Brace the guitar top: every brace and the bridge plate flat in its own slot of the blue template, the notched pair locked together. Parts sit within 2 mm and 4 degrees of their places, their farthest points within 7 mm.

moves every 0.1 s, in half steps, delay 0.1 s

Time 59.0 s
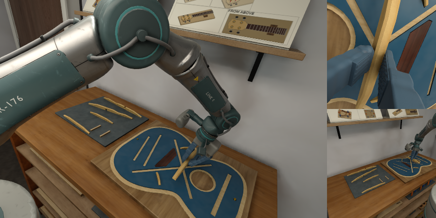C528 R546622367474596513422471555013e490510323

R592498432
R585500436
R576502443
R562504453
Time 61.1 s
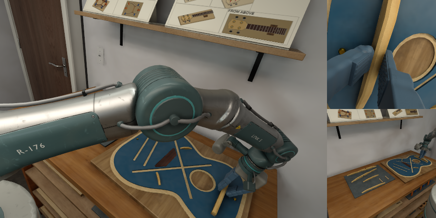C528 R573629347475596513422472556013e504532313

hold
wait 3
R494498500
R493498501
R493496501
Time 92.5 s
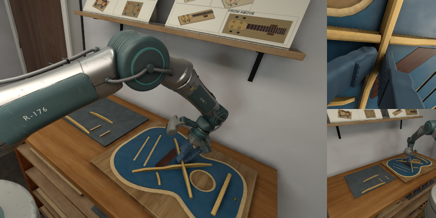C528 R537631378468595495406467488009e489522336

hold
hold
R497500500500500500506
hold
hold
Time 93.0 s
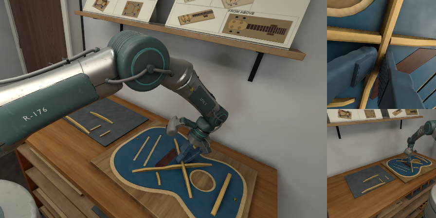C528 R537631378468595495406467488010e489522336

hold
hold
hold
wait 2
R496486498
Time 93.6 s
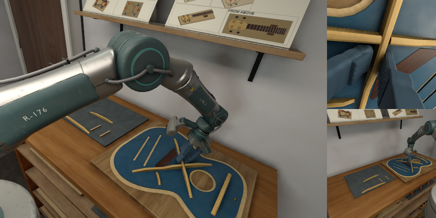C528 R537632378468595495406467488014e489522336

R494474500
R480466504500496500500
R461468510500492500500
R438474520500488500500
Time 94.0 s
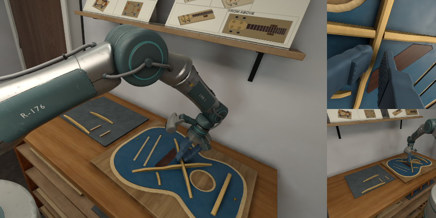C528 R535627379468595495406467486015e488519336

R422482527501486501500
R405488531500484503500
R396492534500482503500
R392494538499480501500
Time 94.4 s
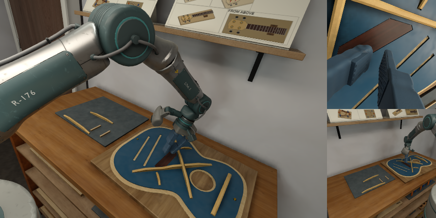C528 R516624385468594491409466475015e477509341

R392496538499480501500
R390496536500480503500
R392496535500480503500
R392496535500480503500
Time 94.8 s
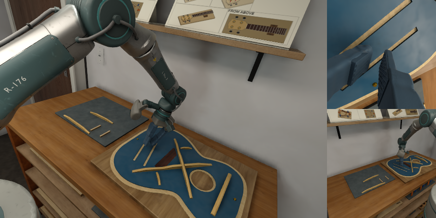C528 R497624392468594487413466464015e469504345

R392496538500482503500
R390498536500482503500
R393498536499480501500
R393496536499480501500
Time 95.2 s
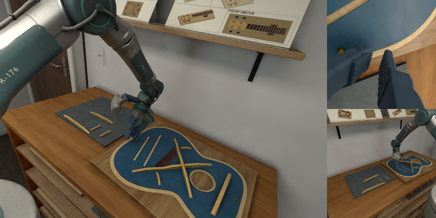C528 R473624401470594481420465452015e454500353

R393496536500480503500
R393498533500480503500
R395498535500480503500
R393498536500482503500
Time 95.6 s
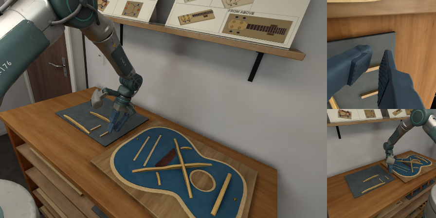C528 R454624407472593477427464442015e445500357

R393496536500482503500
R395498535500480503500
R397498535500480503500
R403500533499482501500
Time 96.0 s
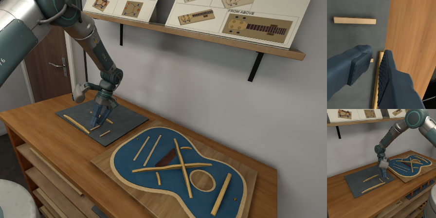C528 R430624416475593472437462432015e430502364

R413502529499484501500
R426508523501486501500
R441510518501490501500
R455512513501492501500
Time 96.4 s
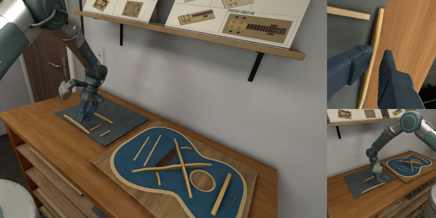C528 R415626421478592469444462426015e422505368

R470516508500494503500
R483514505
R494512500
hold
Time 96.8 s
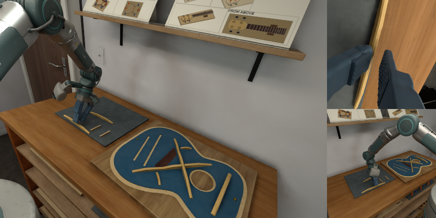C528 R409629423478592468447461425015e418509371

hold
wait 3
R503498497
R504498496
hold
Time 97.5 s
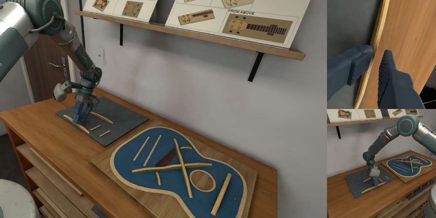C528 R410630423478592468447461425015e418509371

hold
hold
R501504499500500500497
R501512499
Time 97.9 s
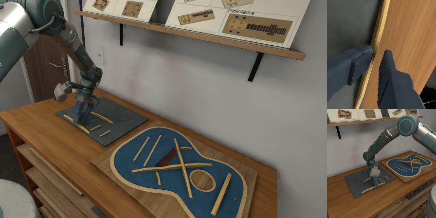C528 R410630423478592468447461425012e418509371

R500520497
R499522496
R499520496
R500514497
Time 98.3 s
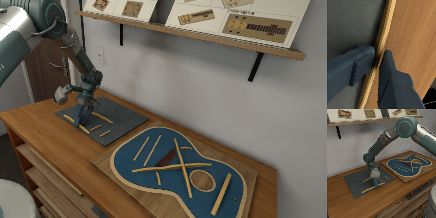C528 R410634423478592468447461425012e419511373

R500506497
hold
hold
R500500497500500500496
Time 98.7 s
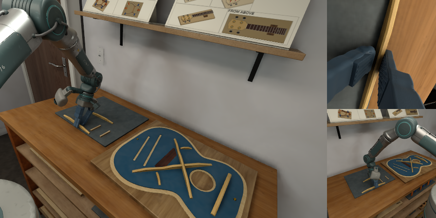C528 R410636423478592468447461425011e419512373

hold
hold
hold
hold
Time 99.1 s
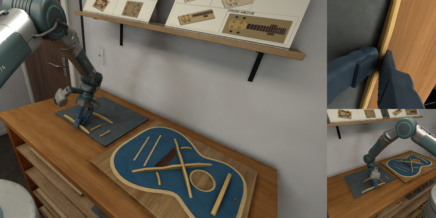C528 R410636423478592468447461425007e419512373

hold
R500486494
R500474494
R500462497
R500462497
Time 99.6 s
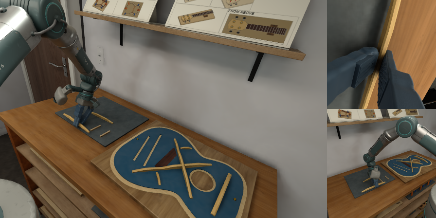C528 R410632423478592468447461425007e418510372

R500474497
hold
hold
hold
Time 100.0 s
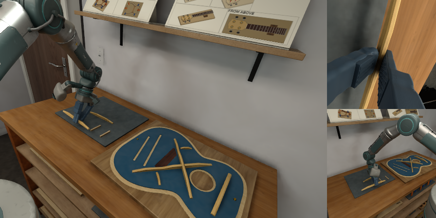C528 R410629423478592468447461425007e418508371

R507486496500502500500
R516478491500506500500
R531474486501512499500
R545478481501516499500
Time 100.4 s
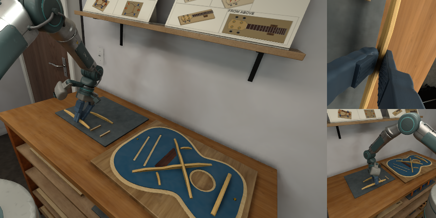C528 R413626422477592469444461427007e420506369

R562482477501522499500
R577488472499528499500
R591490467500534497500
R598494463500536497500
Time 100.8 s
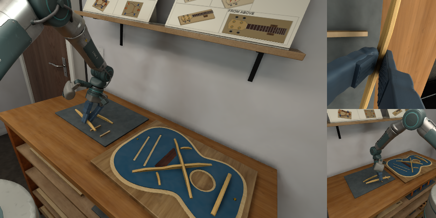C528 R425624418473592473433462436007e426502365

R604496461500538497500
R604498461500540497500
R606496462500540497500
R604496461500538497500
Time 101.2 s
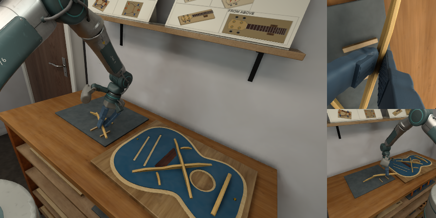C528 R446624411468593482417463457007e439499359

R604498461500538497500
R603498462499538496500
R604498464499538496500
R604498464499538496500
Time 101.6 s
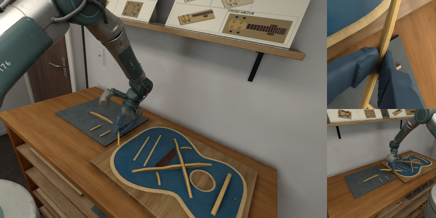C528 R470623402466594492408465484007e454497350

R606500462499540496500
R603500462497538497500
R595500466499536499500
R585502470500532497500
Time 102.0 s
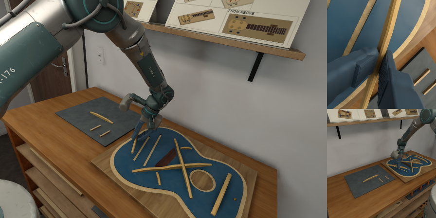C528 R489624396466594499406466507007e463498345

R572506473499528496500
R561508478499522496500
R542514484499516499500
R528516489499512499500
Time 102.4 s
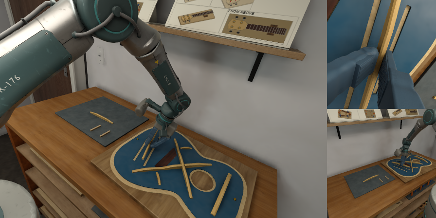C528 R504626391467594505409467526007e472502339

R513516494
R503512497
R497506500
R496500501501500499500
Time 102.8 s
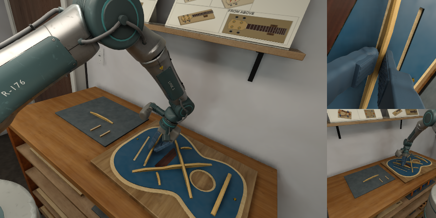C528 R507629390468594506410467528007e474504340

hold
hold
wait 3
R494498500
hold
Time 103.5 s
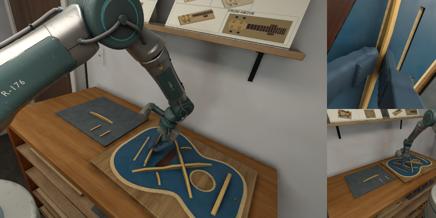C528 R506629390468595506410468528007e474504340

hold
hold
R494502500
R494508500
R493508501
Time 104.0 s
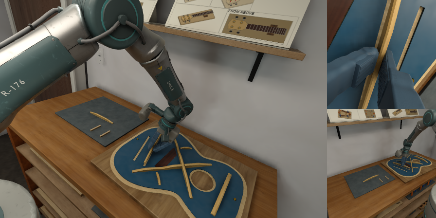C528 R506630390468595506410467528007e474504340

R494504500
hold
hold
R499498499
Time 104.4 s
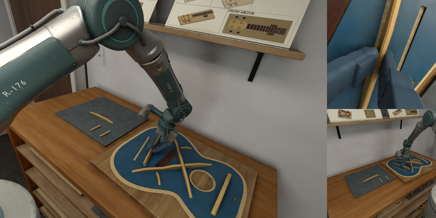C528 R505631390468595506410468528007e474505340

hold
R497498500
R497496500
hold
R499496499
R499498499
R497500500
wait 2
